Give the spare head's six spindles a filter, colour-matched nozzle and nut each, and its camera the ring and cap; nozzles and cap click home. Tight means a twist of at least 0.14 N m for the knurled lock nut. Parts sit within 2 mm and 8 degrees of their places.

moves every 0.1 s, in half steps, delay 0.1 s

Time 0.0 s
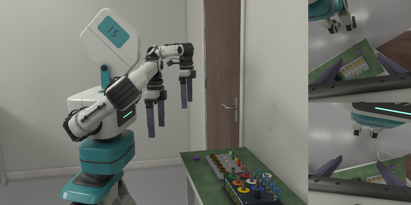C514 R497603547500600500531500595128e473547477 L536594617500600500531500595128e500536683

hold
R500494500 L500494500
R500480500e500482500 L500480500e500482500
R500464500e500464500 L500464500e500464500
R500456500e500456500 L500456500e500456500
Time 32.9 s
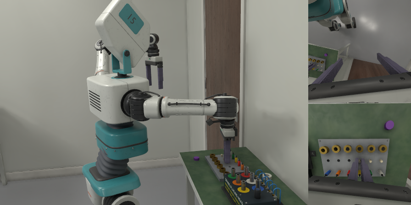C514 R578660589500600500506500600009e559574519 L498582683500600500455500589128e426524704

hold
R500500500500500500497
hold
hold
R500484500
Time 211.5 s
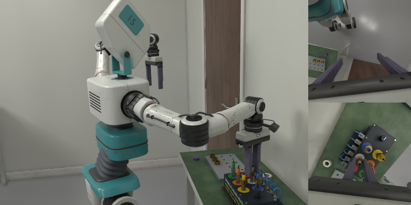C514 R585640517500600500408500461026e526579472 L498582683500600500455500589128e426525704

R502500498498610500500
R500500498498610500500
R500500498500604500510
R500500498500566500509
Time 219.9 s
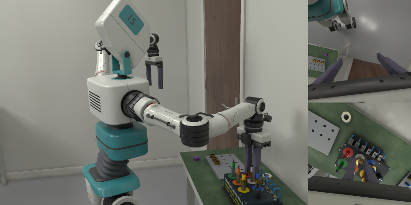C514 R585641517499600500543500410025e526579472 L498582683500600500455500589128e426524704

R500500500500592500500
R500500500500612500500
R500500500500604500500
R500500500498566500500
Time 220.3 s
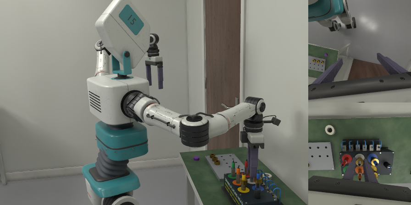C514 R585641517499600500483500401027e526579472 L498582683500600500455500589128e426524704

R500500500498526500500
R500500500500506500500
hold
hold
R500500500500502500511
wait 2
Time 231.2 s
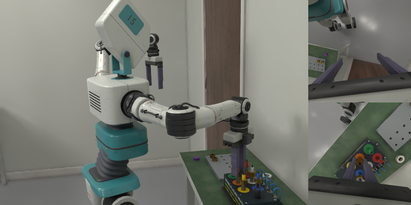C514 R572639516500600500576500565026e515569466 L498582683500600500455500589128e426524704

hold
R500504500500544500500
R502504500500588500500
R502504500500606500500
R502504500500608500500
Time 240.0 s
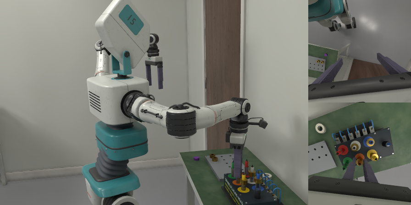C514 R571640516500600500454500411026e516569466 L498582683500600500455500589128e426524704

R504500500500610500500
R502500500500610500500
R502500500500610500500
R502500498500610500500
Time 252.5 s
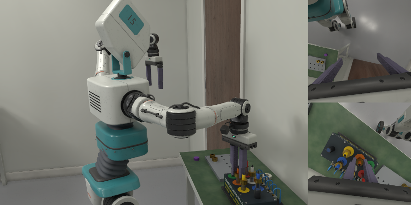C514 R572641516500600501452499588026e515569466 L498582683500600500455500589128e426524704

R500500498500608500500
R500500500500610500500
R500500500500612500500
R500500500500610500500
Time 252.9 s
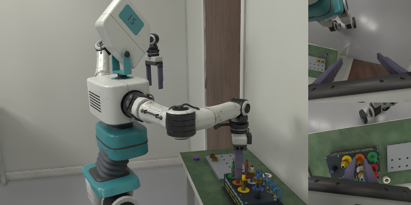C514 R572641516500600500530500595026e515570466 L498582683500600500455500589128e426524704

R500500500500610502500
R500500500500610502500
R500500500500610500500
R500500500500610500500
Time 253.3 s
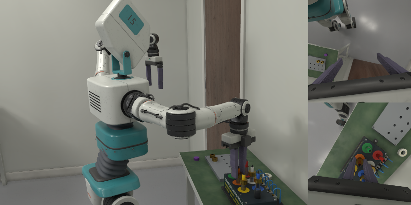C514 R572641516500600500591500542026e515569466 L498582683500600500455500589128e426524704

R500500500500612500500
R500500500500612500500
R500500500500610500500
R500500500500610500500
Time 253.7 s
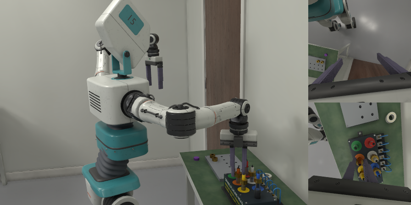C514 R572641516500600500592500462026e515569466 L498582683500600500455500589128e426524704

R500500500500610502500
R500500500500606500500
R502500500500582500500
R500500500500554500500
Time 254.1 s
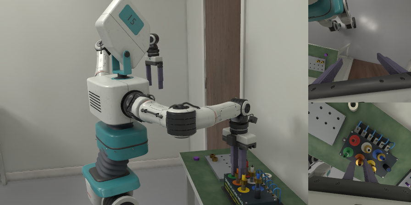C514 R572641516500600500539500408026e515569466 L498582683500600500455500589128e426524704

R500500500500486500500
hold
hold
hold
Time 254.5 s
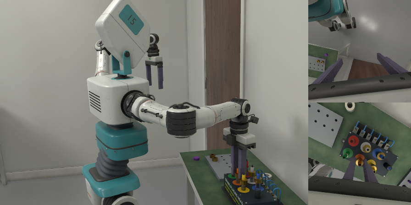C514 R572641516500600500540500408026e515569466 L498582683500600500455500589128e426524704

hold
R498500500500546500500
R498500500500592500500
R500500500500610500500
R500500500500604500500
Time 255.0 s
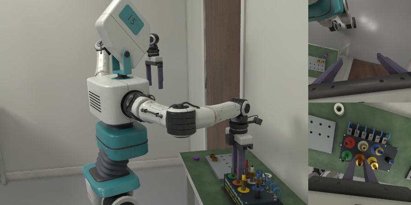C514 R571641516500600500509500400027e515568466 L498582683500600500455500589128e426524704

R500500500500568500500
hold
R500500500500506500500
hold
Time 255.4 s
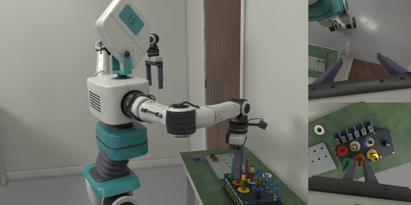C514 R571641516500600500460500408026e515568466 L498582683500600500455500589128e426524704

hold
R500500500500500500511
hold
hold
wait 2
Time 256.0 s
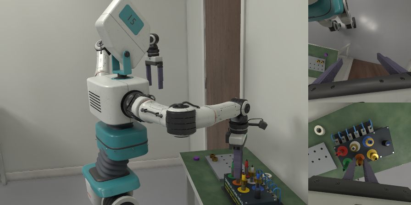C514 R571641516500600500460500408036e515568466 L498582683500600500455500589128e426524704

hold
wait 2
R500484500
R500468500
R500452500
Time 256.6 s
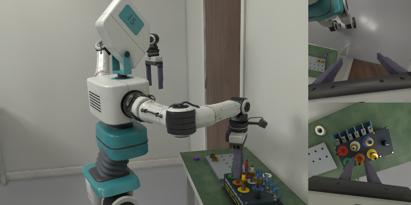C514 R571639516500600500460500408037e515568466 L498582683500600500455500589128e426524704

R500444502500498500500
R500454520500486500500
R498470540500472500500
R496488564500464500500
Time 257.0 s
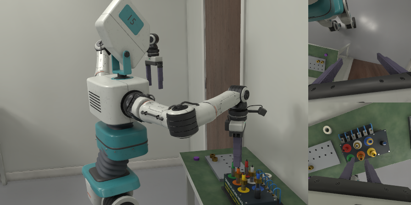C514 R571629519500600500467500406037e516569467 L498582683500600500455500589128e426524704

R494502580500464502500
R494510588500464502500
R494516588500464500500e564544548
R492520586500464500500e558538550
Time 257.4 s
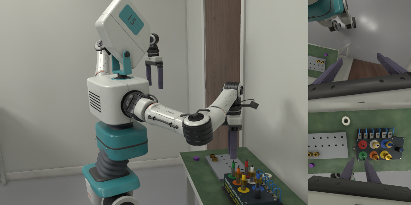C514 R570629536500600500494500400037e529578474 L498582683500600500455500589128e426524704

R492526584500466500500e556534556
R494530584500466500500
R496532582500464500500
R494534582502464500500
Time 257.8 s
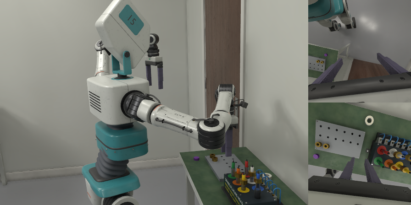C514 R569635555500600499520499402037e541586486 L498582683500600500455500589128e426524704

R494534582502466500500e538518560
R494534582502466500500e536512564
R494532582502464498500
R492534582502464500500
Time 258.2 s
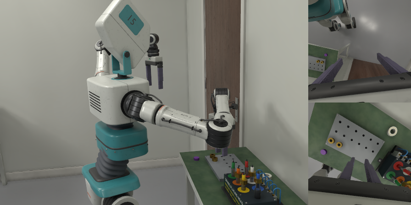C514 R567642573500600500546500411037e550591500 L498582683500600500455500589128e426524704

R494532582500466500500
R496530576500466500500
R496530568502464498500
R496528554502464498500
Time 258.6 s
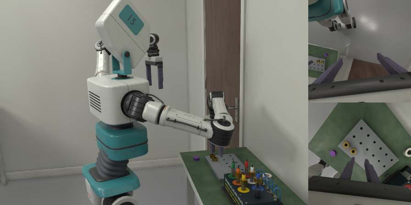C514 R566649590499600499568500426037e555596516 L498582683500600500455500589128e426524704

R496524540502466500500
R498518524502466500500
R498514512500466500500
R500508504500480500500
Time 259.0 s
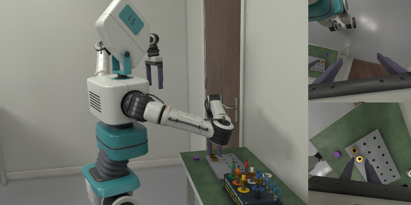C514 R565654597500600500585500447037e557598524 L498582683500600500455500589128e426524704

hold
hold
hold
R500510500
R502518500
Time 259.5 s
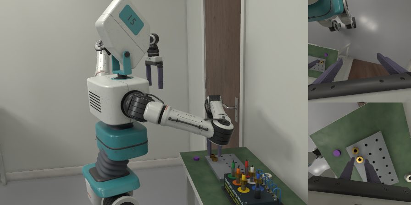C514 R565655598500600500588500452037e557599524 L498582683500600500455500589128e426524704

R502522500
R500522500
R500518500
R500510500
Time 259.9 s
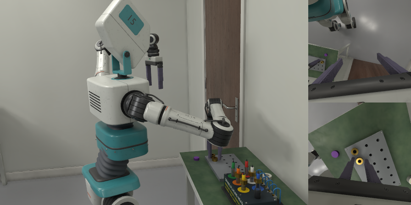C514 R566659598500600500588500452037e556600524 L498582683500600500455500589128e426524704

R500504500
hold
hold
R500500500500498500483
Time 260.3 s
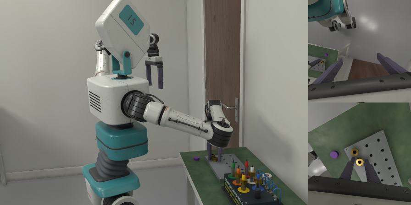C514 R566660598500600500588500452037e556601524 L498582683500600500455500589128e426524704

hold
R500500500500500500500
hold
hold
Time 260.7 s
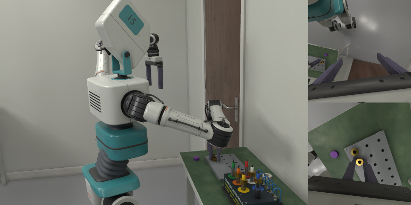C514 R566660598500600500588500452026e556601524 L498582683500600500455500589128e426524704

hold
R500500500500500500493
hold
R500500500500500500504
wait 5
R500484500
R502468496500498500500
R508454478500484500500
R512450452500470500500
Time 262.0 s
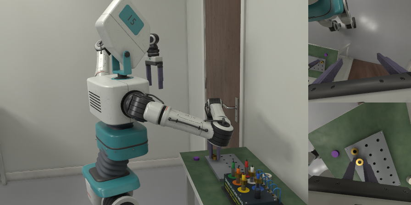C514 R566657597500600500588500453026e556599523 L498582683500600500455500589128e426524704

R520450428500462500500
R525456410500460500500
R527458404500462502500
R527460402498462502500
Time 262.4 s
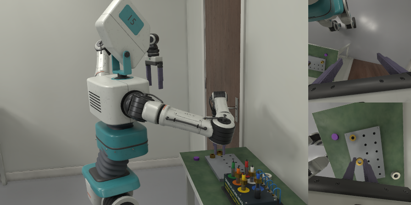C514 R570647583501600500597499477026e554593510 L498582683500600500455500589128e426524704

R527460402498462500500
R527458402500460500500
R527458402500460500500
R527460402498462500500
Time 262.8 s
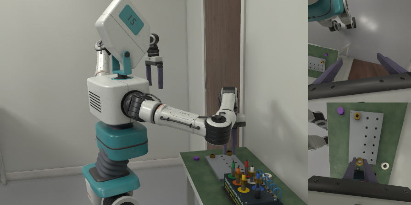C514 R575638562500600501600500506026e547586493 L498582683500600500455500589128e426524704

R527462404498462500500
R527464408498460500500
R522470420498460500500
R516480436498462500500
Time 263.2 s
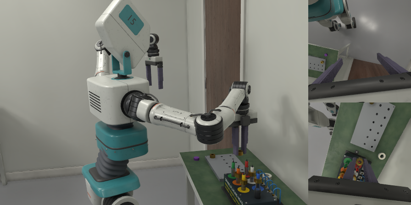C514 R581629541500600501594500535026e538580482 L498582683500600500455500589128e426524704

R512496460500462500500
R506510480500464500500
R502510492498476500500
hold
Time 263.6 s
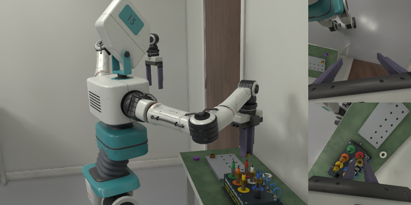C514 R584628531500600500581500559026e534578478 L498582683500600500455500589128e426524704

hold
hold
R502504500
R502508500
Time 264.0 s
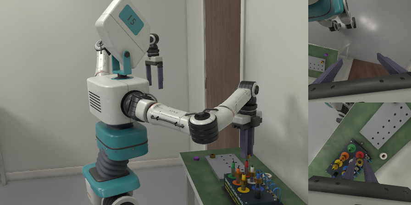C514 R584628531500600500578500562026e534578478 L498582683500600500455500589128e426524704

R500512500
R500512498
R500510498
R500510500
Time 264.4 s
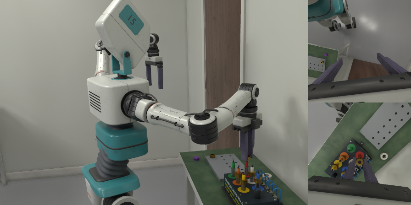C514 R584631530500600500578500562026e534579478 L498582683500600500455500589128e426524704

R500512500
R500512500
R500512500
R500510500
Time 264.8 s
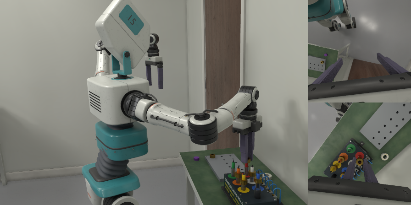C514 R584633530500600500578500562026e533579477 L498582683500600500455500589128e426524704

R500510500
R500512500
R500512500
R500510500
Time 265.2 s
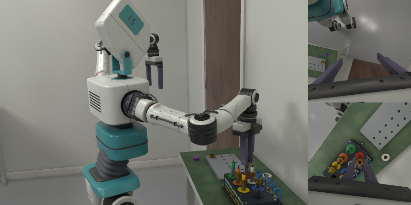C514 R584636530500600500578500562026e533579477 L498582683500600500455500589128e426524704

R500510500
R500512500
R500512500
R500512500
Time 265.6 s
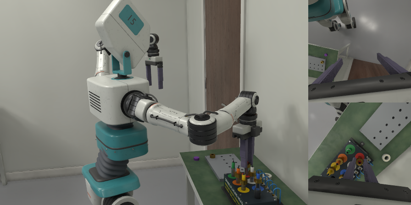C514 R584638530500600500578500562026e533580477 L498582683500600500455500589128e426524704

R500510500
hold
R502500500
R500500500
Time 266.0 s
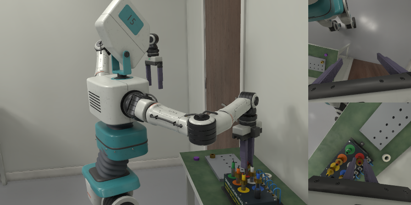C514 R584639530500600500578500562026e532580477 L498582683500600500455500589128e426524704

hold
hold
hold
hold
R500502500500544500500
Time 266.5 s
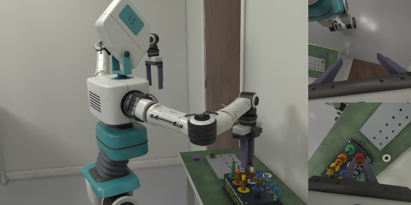C514 R584639531500600500578500562026e533580477 L498582683500600500455500589128e426524704

R500504500500586500500
R500506500500602500500
R500504500500602498500
R502502500500602498500
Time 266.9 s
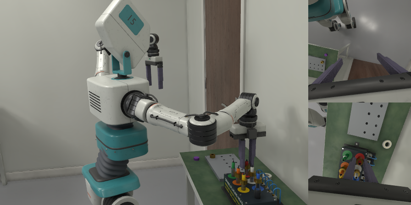C514 R584639530499600500600501507026e533580477 L498582683500600500455500589128e426524704

R502504500500604498500
R502504500500604498500
R502504500500604500500
R502504500500604500500
